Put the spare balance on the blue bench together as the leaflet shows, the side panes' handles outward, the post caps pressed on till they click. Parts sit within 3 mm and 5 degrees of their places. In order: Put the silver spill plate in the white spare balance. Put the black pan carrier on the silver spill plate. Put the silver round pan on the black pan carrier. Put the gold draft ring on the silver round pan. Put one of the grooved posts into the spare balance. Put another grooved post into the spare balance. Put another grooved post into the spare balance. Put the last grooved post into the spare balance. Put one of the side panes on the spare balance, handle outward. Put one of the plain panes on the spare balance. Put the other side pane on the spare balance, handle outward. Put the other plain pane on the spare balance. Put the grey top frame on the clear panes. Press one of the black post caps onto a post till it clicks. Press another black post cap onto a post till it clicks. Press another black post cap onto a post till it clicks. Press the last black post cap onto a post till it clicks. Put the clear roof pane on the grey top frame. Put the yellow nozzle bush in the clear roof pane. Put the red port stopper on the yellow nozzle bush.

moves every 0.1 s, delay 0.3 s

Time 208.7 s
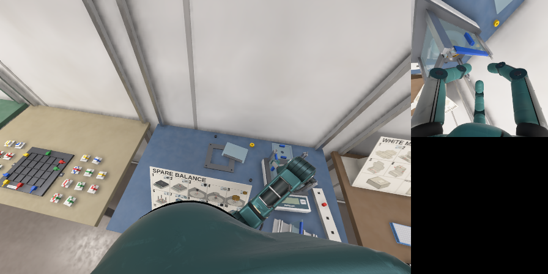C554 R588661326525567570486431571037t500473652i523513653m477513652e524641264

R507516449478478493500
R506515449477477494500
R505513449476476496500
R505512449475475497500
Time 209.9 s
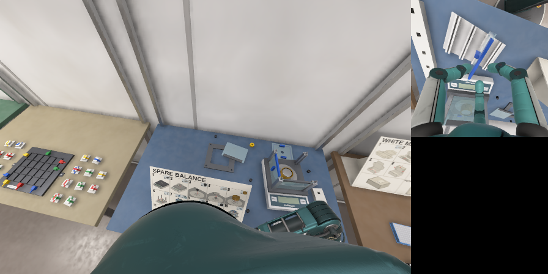C554 R596681265500600501409499541037t500473652i523513653m477513652e521644251

hold
R500508501
R499516501501500499500
R499518501
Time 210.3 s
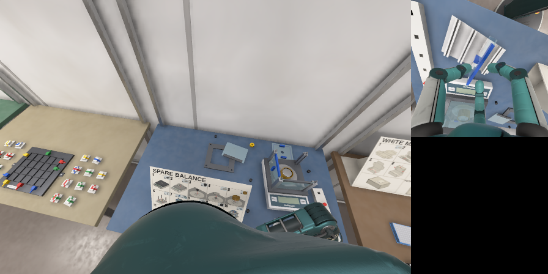C554 R596683264500600500408500539037t500473652i523513653m477513652e520645251

R499515500
R500509500
hold
hold
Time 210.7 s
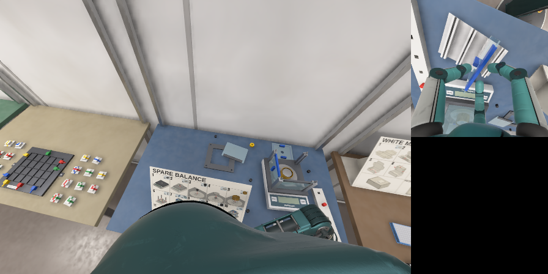C554 R596689264500600500408500539037t500473652i523513653m477513652e518645251

hold
Rt500505500i495497500m504498500
hold
Rt500505500i495497500m504498500
Rt500505500i495497500m504497500
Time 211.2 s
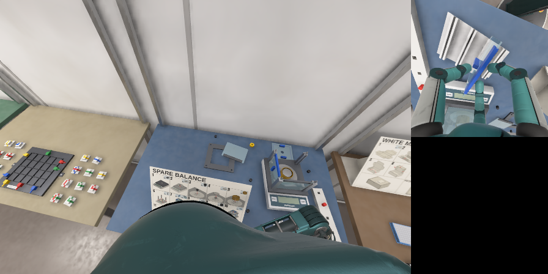C554 R596691264501600500408500539036t500474652i523513653m477513652e518645250

Rt500505500i495497500m504497500
Rt500505500i495497500m504497500
Rt500505500i495497500m505497500
Rt500505500i495497500m505497500
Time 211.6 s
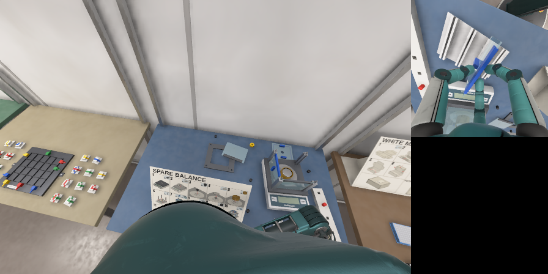C554 R596691264501600500408500539023t500481652i517510653m482510653e518645250

Rt500505500i494497499m505497500
Rt500500499i494496499m505497500
Rt500499499i493496499m500500499
Rt500500499i493496499
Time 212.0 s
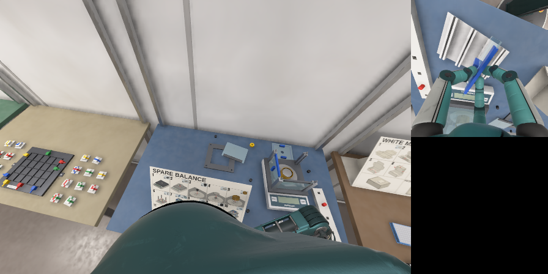C554 R596691264501600500408500539013t500486653i512507653m487508653e518645250

Rt500508497i492495495m508495496
Rt500518491i481489485m521488487
Rt500527484i471483473m530483477
Rt500529482i469482471m529483474
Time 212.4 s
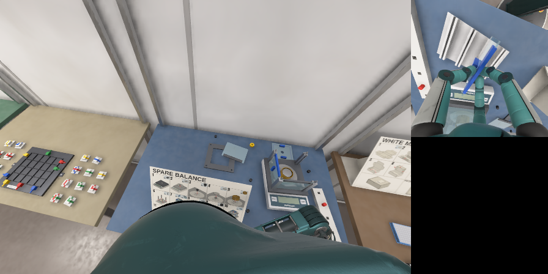C554 R596690264501600500408500539009t500484653i508504654m489506652e518645250

Rm528484475
Ri471483473
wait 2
R500490500
R500481500
R500476501
